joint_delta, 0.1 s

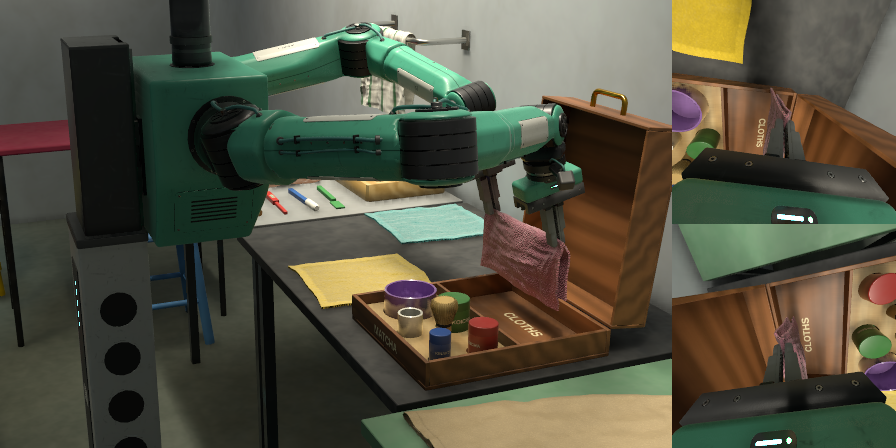R joints 112 65 -114 108 -90 72 -48, 592 -376 195, 24 4 -97, -97 1 -24, 4. L joints 102 -4 -102 80 -89 77 -6, 586 -164 193, 23 -3 -97, 97 1 23, 4. Torso joints 597. Base. Camera -321 -1751 732, 33 89 -30, 94 -35 -1

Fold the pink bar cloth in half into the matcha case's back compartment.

R483504502458495485456497 L485456496425494495473497 B500500500
